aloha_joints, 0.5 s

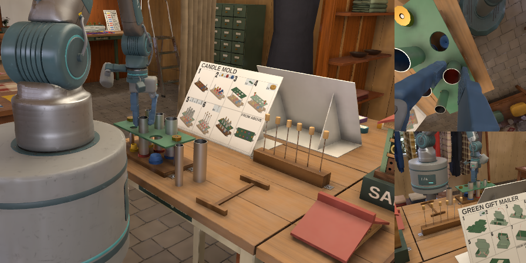R joints -58 36 120 0 23 -11, 272 388 135, 0 -1 -100, -94 35 0, 31. Torso joints 283. Base. Camera 60 -791 522, 31 89 -33, 95 -32 3
[-1.014, 0.632, 2.103, -0.002, 0.410, -0.199, 0.34, 0.283, 0.000, 0.000, 0.000]

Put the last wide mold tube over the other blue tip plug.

[-1.015, 0.622, 2.104, -0.002, 0.419, -0.198, 0.59, 0.283, 0.000, 0.000, 0.000]
